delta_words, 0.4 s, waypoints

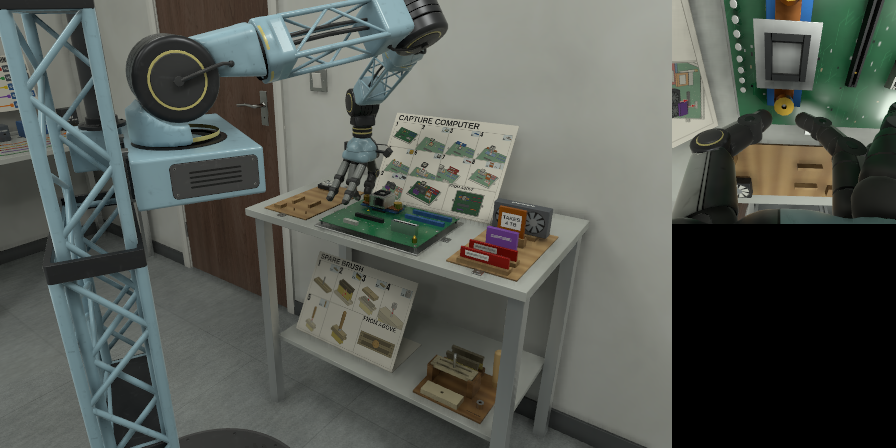R 72 511 1514, 0 100 0, -63 0 -78, 29, tips 0 -27 176, 30 125 157, 0 25 178, -30 122 159. Base. Camera 570, -1 38 93, 100 2 0

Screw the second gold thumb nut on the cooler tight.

R right 14 down 1 near 11 ccw 18 close 1t500502500i500500500m500499500r500502498 B500500500
